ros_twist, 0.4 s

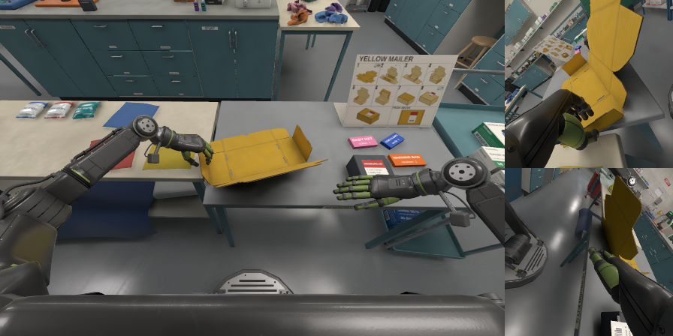R 338 -358 893, -1 -1 -100, 28 96 -1, 30, tips 55 104 74, 26 144 97, 4 153 102, -18 145 97, -40 123 85. L 523 186 873, 2 -11 -99, -26 96 -11, 26, tips 15 -26 124, 21 -67 126, 4 -67 125, -13 -68 122, -28 -70 109. Base. Head 0 54. Camera 96 -1 1429, 59 0 -81, 0 -100 0

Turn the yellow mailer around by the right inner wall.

right_twist: {linear: {x: 0.000, y: 0.000, z: 0.000}, angular: {x: 0.00, y: 0.00, z: 0.00}}
right_gripper: {position: 0.030}
right_thumb: {thumb_x: 0.000, thumb_y: 0.000, thumb_z: 0.000}
right_index: {index_x: 0.000, index_y: 0.000, index_z: 0.000}
right_middle: {middle_x: 0.000, middle_y: 0.000, middle_z: 0.000}
right_ring: {ring_x: 0.000, ring_y: 0.000, ring_z: 0.000}
right_little: {little_x: 0.000, little_y: 0.000, little_z: 0.000}
left_twist: {linear: {x: 0.001, y: -0.006, z: -0.036}, angular: {x: 0.00, y: 0.00, z: 0.00}}
left_gripper: {position: 0.026}
left_thumb: {thumb_x: 0.000, thumb_y: 0.000, thumb_z: 0.000}
left_index: {index_x: 0.000, index_y: 0.000, index_z: 0.000}
left_middle: {middle_x: 0.000, middle_y: 0.000, middle_z: 0.000}
left_ring: {ring_x: 0.000, ring_y: 0.000, ring_z: 0.000}
left_little: {little_x: 0.000, little_y: 0.000, little_z: 0.000}
cmd_vel: {linear: {x: 0.000, y: 0.000}, angular: {z: 0.000}}
head: {pan: 0.00, tilt: 0.00}
